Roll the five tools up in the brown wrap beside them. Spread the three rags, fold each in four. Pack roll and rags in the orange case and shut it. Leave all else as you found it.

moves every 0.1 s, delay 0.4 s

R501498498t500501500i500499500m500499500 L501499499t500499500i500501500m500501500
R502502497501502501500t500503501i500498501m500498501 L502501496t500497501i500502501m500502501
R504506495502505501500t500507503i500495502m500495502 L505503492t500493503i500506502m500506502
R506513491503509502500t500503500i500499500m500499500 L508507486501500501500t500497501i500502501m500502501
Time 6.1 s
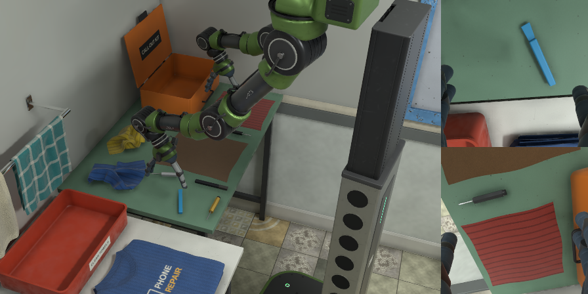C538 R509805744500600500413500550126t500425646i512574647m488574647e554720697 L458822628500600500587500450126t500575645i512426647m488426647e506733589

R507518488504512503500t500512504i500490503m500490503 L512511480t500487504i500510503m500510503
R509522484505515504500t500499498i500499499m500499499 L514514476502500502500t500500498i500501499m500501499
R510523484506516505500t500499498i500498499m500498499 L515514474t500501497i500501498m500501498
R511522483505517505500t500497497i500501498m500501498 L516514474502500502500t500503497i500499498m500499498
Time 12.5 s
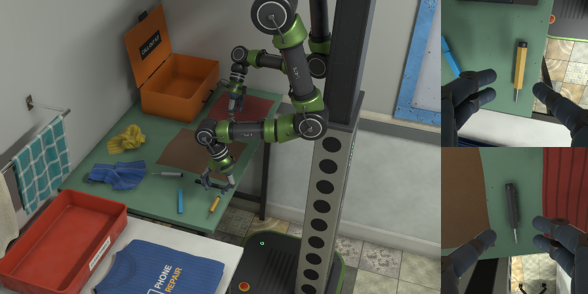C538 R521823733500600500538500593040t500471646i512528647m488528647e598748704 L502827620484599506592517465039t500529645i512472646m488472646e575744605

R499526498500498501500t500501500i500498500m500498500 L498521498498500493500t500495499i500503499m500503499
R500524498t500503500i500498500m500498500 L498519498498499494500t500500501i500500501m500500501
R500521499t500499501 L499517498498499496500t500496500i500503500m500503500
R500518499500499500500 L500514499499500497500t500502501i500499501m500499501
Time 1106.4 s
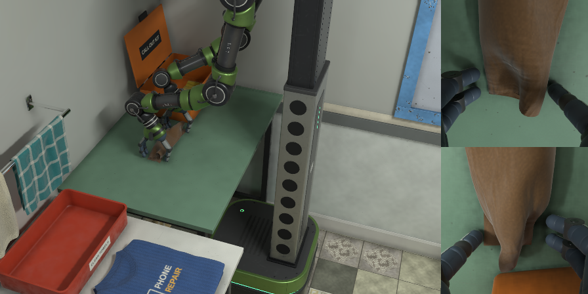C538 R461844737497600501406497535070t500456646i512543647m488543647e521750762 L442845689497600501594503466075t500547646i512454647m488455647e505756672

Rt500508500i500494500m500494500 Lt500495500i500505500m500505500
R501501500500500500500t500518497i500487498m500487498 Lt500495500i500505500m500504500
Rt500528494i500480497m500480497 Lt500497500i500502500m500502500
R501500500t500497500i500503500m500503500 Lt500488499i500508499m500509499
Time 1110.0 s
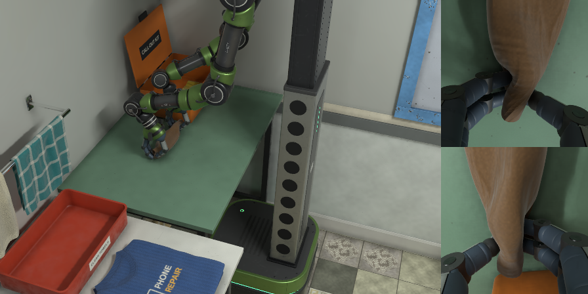C538 R461845737499600501406499535001t500491642i512509644m488508644e519749761 L442845689498600501594502466001t500507641i512489644m488489644e503756672

hold
Lt500484492
Rm500485493 Li500516493
hold
R501497501500500501500 L501498500500500501500m500516493
R502493501501500504500 L501493499501500503500
R503488502502500506500 L501489498501500505500
R503485502502500507500 L501485497502500507500
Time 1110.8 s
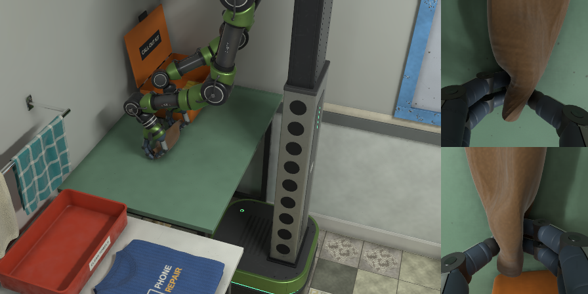C538 R461845737499600501406499535001t500491642i512509645m488508644e519749761 L442845689498600501594502466001t500507641i512489645m488489645e503756672

R503484503503500507500 L501484497502500508500
R503484503503500507500 L501483498503500508500
R503484502503500507500 L501483499502500507500
R502483501502500507500 L501483499502500507500
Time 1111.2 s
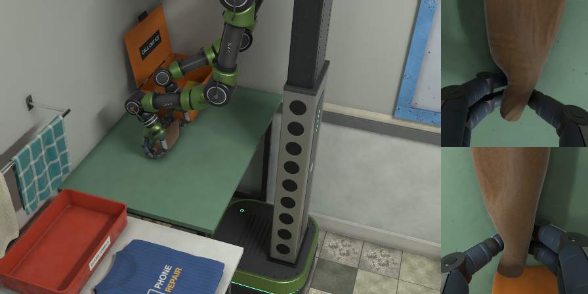C538 R461842737494600502406494535001t500491642i512509645m488508644e524751762 L441842688495600502594506466000t500507641i512489645m488490645e506757672

R501483501502500507500 L501483499502500507500
R501483501502500507500 L501483499503500507500
R501482501503500507500 L501482500503500507500
R501482501503500507500 L501482500502500507500
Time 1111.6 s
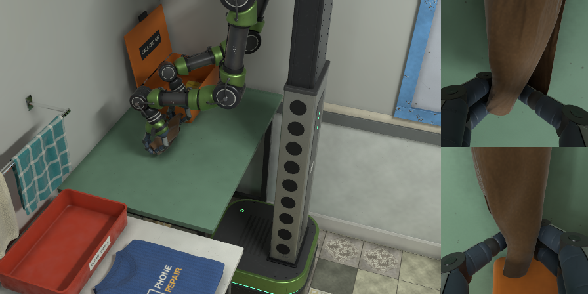C538 R461837738486599505407485534001t500491642i512509645m488508644e532754764 L441837688486599505593515466000t500507641i512489645m488490645e513758669

R500481501503500507500i500484493 L501481501502500507500i500517493
R500481502502500508500 L501481501502500508500
R499481502502500508500 L501481501503500508500t500484492
R500481503503500507500 L500481501503500507500
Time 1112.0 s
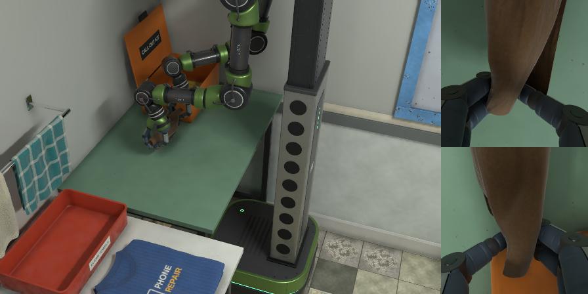C538 R461831738478597508409476534001t500491642i512509645m488508644e538755765 L441831688477597509591524467000t500507641i512489645m488490645e520758668

R499484502502500506500 L500484501502500506500t500483491i500517492
R500490501 L500490501m500516492
hold
hold
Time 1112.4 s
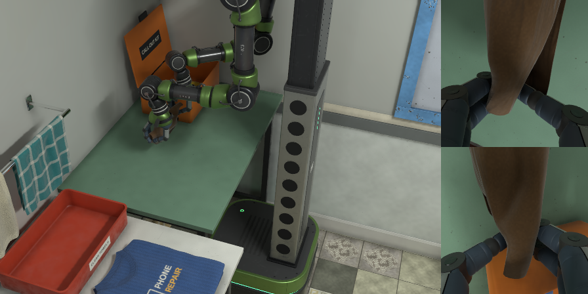C538 R460824739469594511412467533001t500491642i512509645m488508644e543756766 L441824688469594512588533468000t500507641i512489645m488490645e526758666

hold
R500493501501500503500 L501492500501500502500
R500486502502500505500 L501486501502500505500
R500481503503500507500 L500480502502500507500
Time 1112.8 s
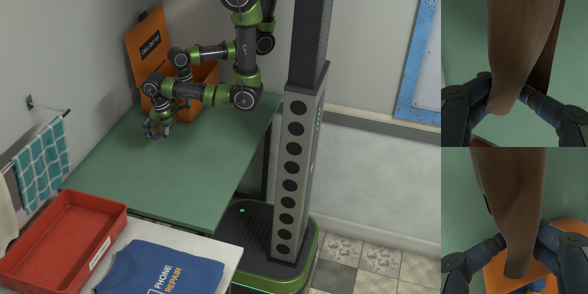C538 R460821739465593512413463532001t500491642i512509645m488508644e545757767 L441821688465593513587537468000t500507641i512489646m488490645e528757665

R500480503503500507500 L500479502502500507500
R499480504503500507500 L499479502502500507500
R498479504502500507500 L499480503503500507500
R498479504502500507500 L498479503503500507500
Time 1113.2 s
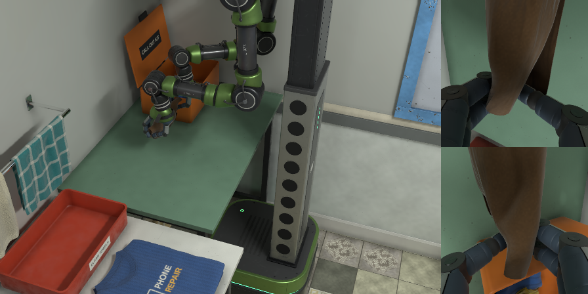C538 R459818739462591514414459532001t500491642i512509645m488508644e547757767 L440818689462591514586541469000t500507641i512489646m488490645e530757665

R498478504503500507500 L498478504503500507500
R498476505503500507500 L498476505502500508500
R498474506503500508500 L498475506502500508500
R498474508503500508500 L497474507503500508500
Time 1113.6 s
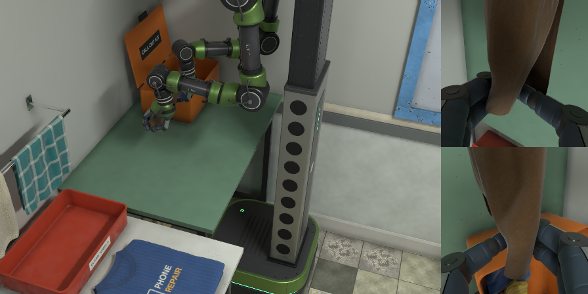C538 R458811741454587517418451530001t500491642i512509645m488508644e550757768 L440811690454587517582549470000t500507641i512489646m488490645e534757664

R498475509503500508500 L497474508503500508500
R497476509503500507500 L496475509503500508500
R496477510502500507500 L497477509502500507500
R496479511502500506500 L497479510502500506500
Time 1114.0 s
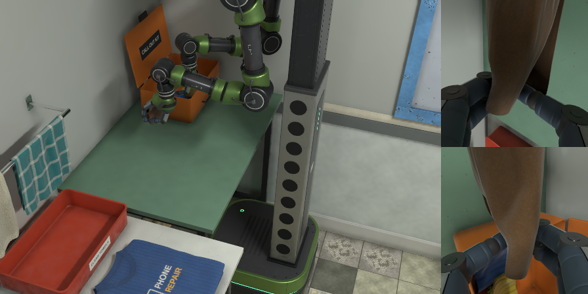C538 R457802742446582520423443528000t500491642i512509645m488509645e552758769 L439802691447582519577557471000t500506641i512489646m488490645e537756663

R497482512502500505500 L497482510502500505500
R498485512502500504500 L497485511502500504500
R498489512501501503500 L498489512
R499493513 L498492513
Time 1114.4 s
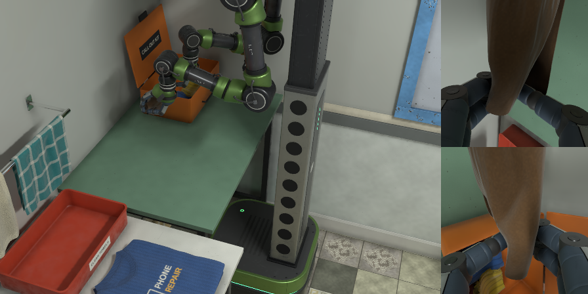C538 R455793746439576522429435526000t500491642i512509645m488509645e555758770 L437793695439576522571565474000t500506641i512489646m488490645e539756661

R499495515 L498495515500500501500
R499496517 L498496517
R499497519 L500497519
R500497521 L501497521
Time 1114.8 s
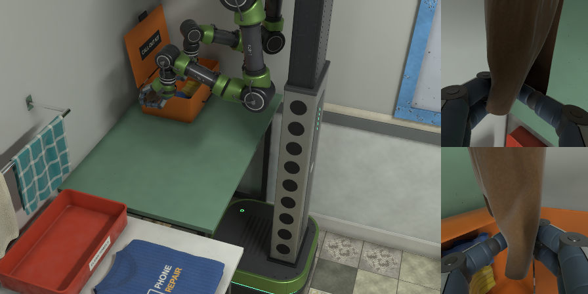C538 R454789750436574523431432526000t500491642i512509645m488509645e556758770 L435789699436574523569568475000t500506641i512489646m488490645e538756661

R501497523 L501498522
R502497525 L501498524
R502498526 L502498526
R503498527 L502498527
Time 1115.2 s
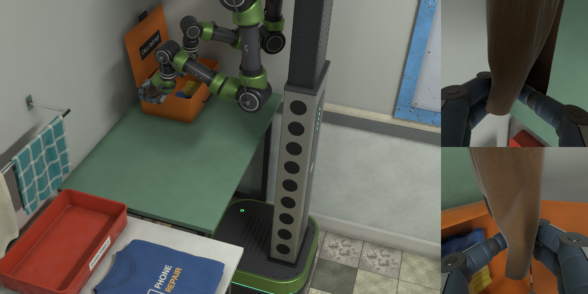C538 R453788756436574523431432526000t500491642i512509645m488509645e557758771 L435788705436573523569568475000t500506641i512489646m488490645e534757661

R503498528 L503498528
R504498529 L503499528
R504498529 L504499528
R504499528 L504499528
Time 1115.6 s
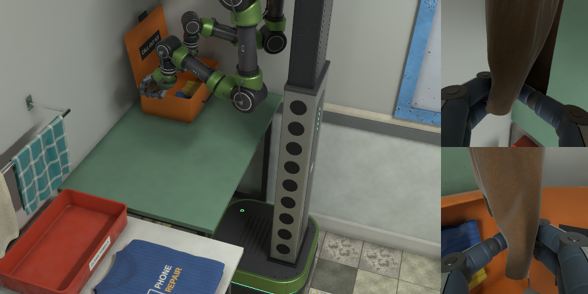C538 R454787765436574523431432526000t500491642i512509645m488509645e559758771 L435787714436573523569568475000t500506641i512489646m488490645e530757662

R505499527 L505499527
R505499526 L505499526
R506499526 L505499526
R506499526 L506500525
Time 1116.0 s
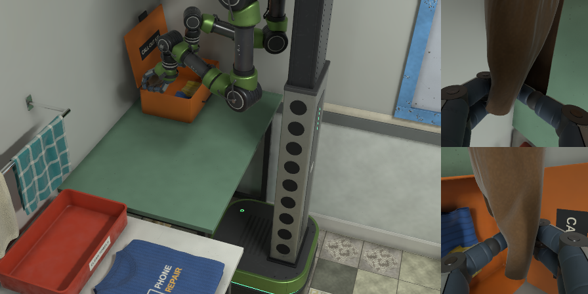C538 R455787775436573523431432526000t500491642i512509645m488509645e561758771 L436787724436573523569568475000t500506641i512489646m488490645e525758664

R506499526 L506500525
R507499526 L507500526
R507500526 L507500527
R508500527 L508500527
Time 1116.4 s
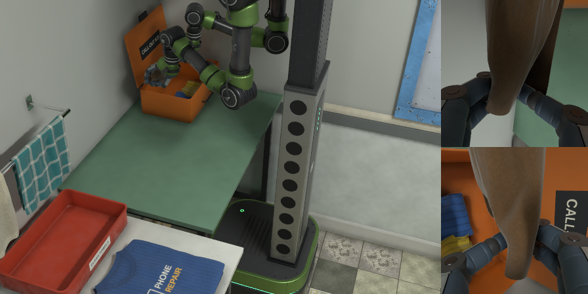C538 R456787786436574523431432526000t500491642i512509645m488509645e563758771 L437787734436573523569568475000t500506641i512489646m488490645e520758668

R508500528 L508501527
R509500528 L508501528500500499500
R509501527 L508501528
R508501527500500499500 L508501527
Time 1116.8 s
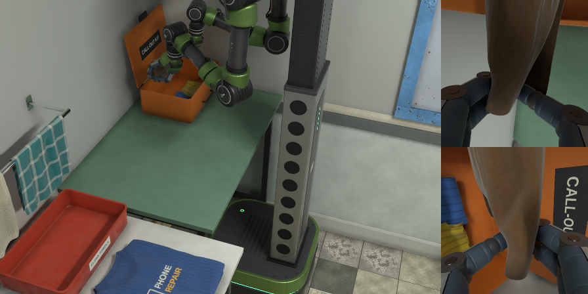C538 R459787795436573523431432526000t500491642i512509645m488509645e563758770 L440787744436573523569568475000t500506641i512489646m488490645e517758672

R508501526 L508501526
R508501526 L508501525500501499500
R508501524 L508502524
R507501523501500499500 L507502523
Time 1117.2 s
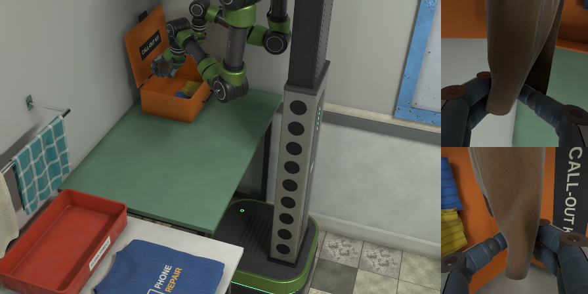C538 R461787804436573523431432526000t500491642i512509645m488509645e564758769 L442787753436573523569568475000t500506641i512489646m488490645e514757676

R506501521 L507503521500500499500
R506502520500500499500 L506503519
R506502518 L506503517500500499500
R505502515500501499500 L505503515500500499500
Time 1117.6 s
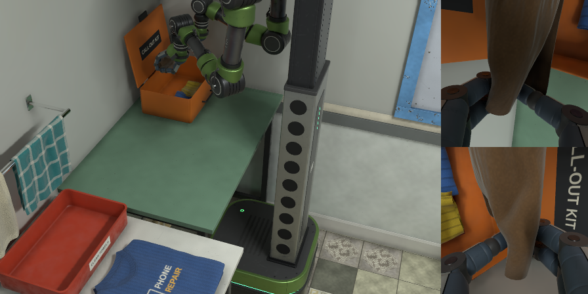C538 R464788813437574523431433526000t500491642i512509645m488509645e562758769 L445788762437574523569567474000t500506641i512489646m488490645e512756682

R504503513 L505503513499500498500
R504505511500500498500 L503505511
R503508510499500498500 L503508509499500498500
R503512509499500498500 L503513508500500498500
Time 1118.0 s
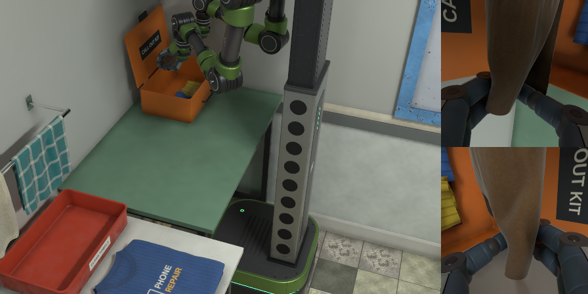C538 R466789820438575522430434526000t500491642i512509645m488509645e560758770 L447789769437575523570567474000t500506641i512489646m488490645e510755687

R503517508499500497500 L503517508499500497500
R503521507499500496500 L503522507499500496500
R503524506499500496500 L502524506499500496500
R502525505499500496500 L502525504499500496500
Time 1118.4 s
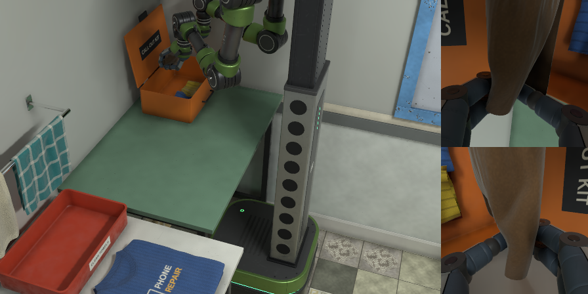C538 R467791825439576522428435527000t500491642i512509645m488509645e559758771 L448791773439576522571565474000t500506641i512489646m488490645e508754690

R501523504499500496500 L501524503499500496500
R501515502 L501516501
L501508500
R501501499
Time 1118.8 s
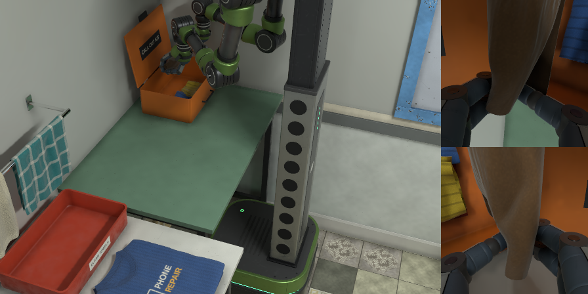C538 R467800827443579521426439527000t500491642i512509645m488509645e557758772 L449799776442579521574561473000t500506641i512489646m488490645e507753693

hold
hold
R498501500 L497501499500500499500
R495503502500500499500 L494503500
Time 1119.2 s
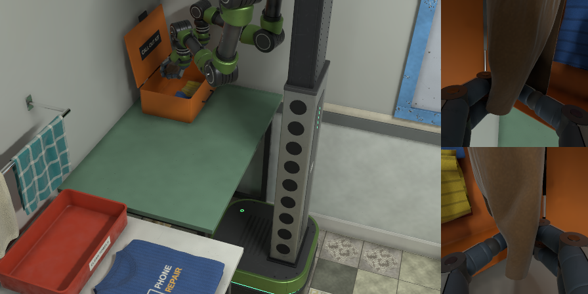C538 R467805828445581520424442528000t500491642i512509645m488509645e556758773 L449805778445581520576559472000t500506641i512489646m488490645e506753695

R492505503 L491505502499500498500
R491506503499500498500 L491506502
R491507503499500498500 L491507503499500498500
R491507502499500497500 L491508502499500498500
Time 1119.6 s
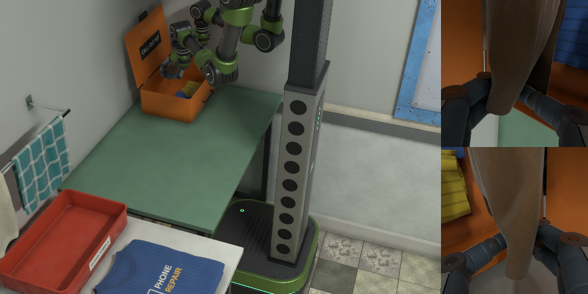C538 R467805828445581520424442528000t500491642i512509645m488509645e555758773 L448805777445581520576558472000t500506641i512489646m488490645e506753695

R491507502 L491507502500500498500
R492508502499500498500 L492508501500500498500
R493509502499500498500 L492509501500500497500
R493510502499500498500 L493510502
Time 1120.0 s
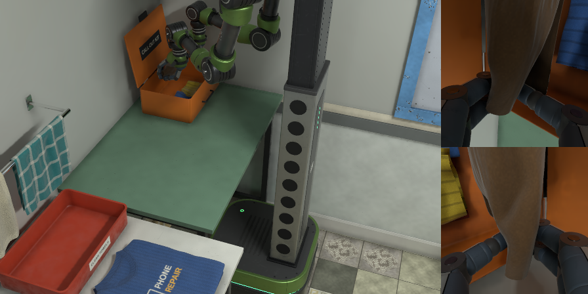C538 R464808830447583519422444529000t500491642i512509645m488509645e552757776 L445808779447583519578556471000t500506641i512489646m488490645e504751697

R493511502500500498500 L493512501499500498500
R494512502500500498500 L494513501499500498500
R494513501500500498500 L494513501499500498500
R495514501499500498500 L495514500
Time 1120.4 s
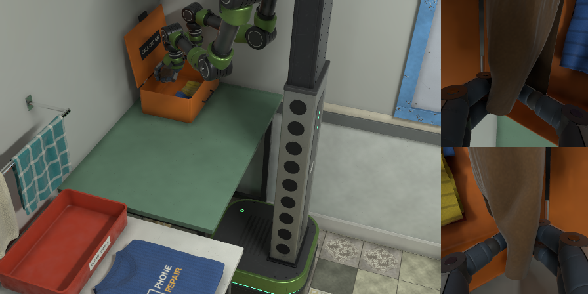C538 R461811831450584518421446529000t500491642i512509645m488509645e548757778 L442811780450584518579554471000t500506641i512489646m488490645e501750700

R495514501499500498500 L495514500500500498500
R496515501m500484493 L495515501500500498500
R497516500500500498500 L496515500499500498500
R498515500 L498515500
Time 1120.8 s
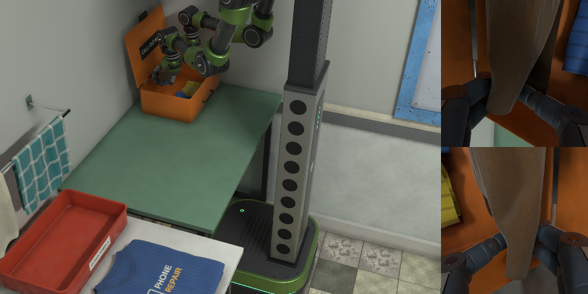C538 R458816832452586518419449530000t500491642i512509645m488509645e544756780 L439816781452586517581551471000t500506641i512489646m488490645e498748703

R498515500500500499500t500518490 L499515499500500499500
R500515500499500499500 L499515499500500499500
R500515499 L499515499500501498500
R500514499500500499500 L500515499
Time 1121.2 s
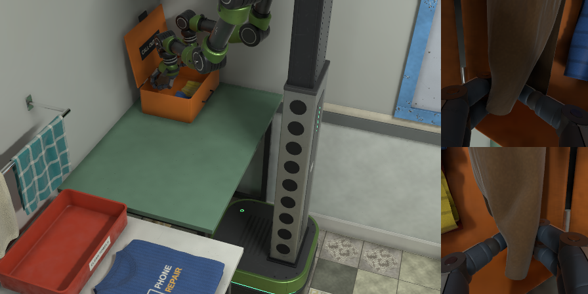C538 R456822833454587517418451530000t500491642i512509645m488508645e541756782 L438822782454587517582549470000t500506641i512489646m488490645e495746706

R500514499500500499500 L500515499500500499500
R500513499 L500514499
R500514499500500499500 L500513499500500499500
R500513499500500499500 L500513499
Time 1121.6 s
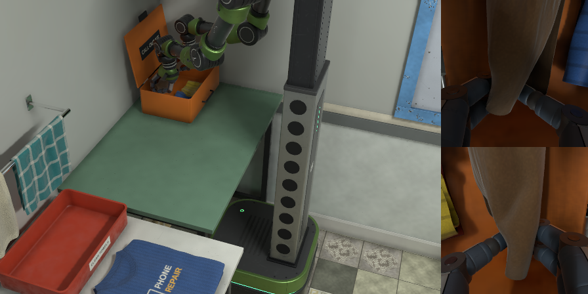C538 R456828833455588516418452530000t500491642i512509645m488508645e539755783 L437828782455588516582548469000t500506641i512489646m488490645e493744709

R500513499 L500512499500500499500
R500512499500500499500 L501513499
R501512498 L501512499500500499500
R501511498 L501511499
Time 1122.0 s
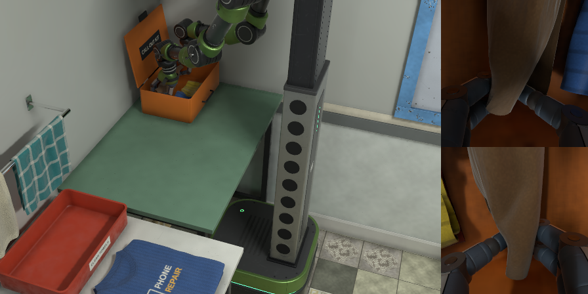C538 R456833833456588516417453530000t500491642i512509645m488508645e537754784 L437833782456588516583547469000t500506641i512489646m488490645e491742712

R501510498 L501510499
R500508499 L501509499
R501505499
L501501498
